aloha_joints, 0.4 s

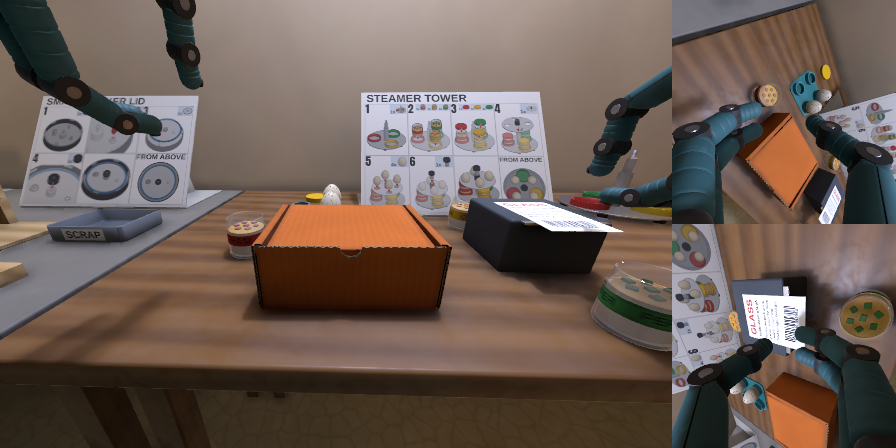R joints 82 91 -63 139 66 -73 -104, 442 -265 136, 56 -1 -83, -83 1 -56, 21, tips 0 -20 146, 12 18 146, -12 18 146. L joints 76 57 -36 144 -124 113 53, 431 160 209, 71 0 -70, 61 -50 62, 42, tips 0 30 146, 12 -29 146, -12 -29 146. Torso joints 468. Base. Head 2 21. Camera 200 3 176, 93 3 -36, 3 -100 0
[1.330, 1.001, -0.623, 2.513, -2.164, 1.972, 0.929, 0.33, 0.000, 0.030, 0.146, 0.012, -0.029, 0.146, -0.012, -0.029, 0.146, 1.430, 1.590, -1.091, 2.432, 1.151, -1.281, -1.818, 0.17, 0.000, -0.020, 0.146, 0.012, 0.018, 0.146, -0.012, 0.018, 0.146, 0.468, 0.000, 0.000, 0.000, 0.027, 0.366]

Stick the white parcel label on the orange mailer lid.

[1.324, 1.001, -0.627, 2.510, -2.170, 1.967, 0.927, 0.33, 0.000, 0.030, 0.146, 0.012, -0.028, 0.146, -0.012, -0.029, 0.146, 1.362, 1.540, -1.184, 2.399, 0.990, -1.211, -1.782, 0.17, 0.000, -0.020, 0.146, 0.012, 0.019, 0.147, -0.012, 0.019, 0.147, 0.469, 0.000, 0.000, 0.000, 0.028, 0.366]
